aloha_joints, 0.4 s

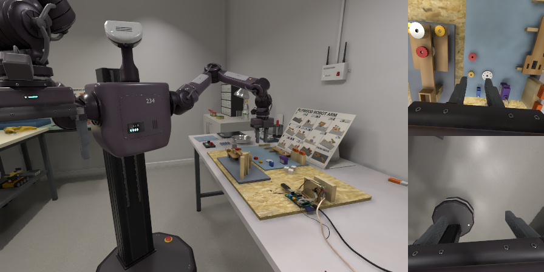R joints -12 139 27 106 -81 48 128, 425 -323 298, 0 0 -100, 0 -100 0, 110. L joints 23 122 -40 104 -70 25 61, 296 574 133, -1 0 -100, 50 87 0, 33. Torso joints 589. Base. Camera 847 -339 410, -72 66 -23, 68 73 -3
[0.398, 2.129, -0.699, 1.809, -1.219, 0.440, 1.065, 0.30, -0.212, 2.433, 0.466, 1.849, -1.405, 0.834, 2.229, 1.00, 0.589, 0.000, 0.000, 0.000]

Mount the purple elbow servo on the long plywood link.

[-0.114, 1.977, -0.219, 1.458, -1.276, 0.436, 0.980, 0.30, -0.209, 2.431, 0.465, 1.850, -1.406, 0.834, 2.228, 1.00, 0.589, 0.000, 0.000, 0.000]
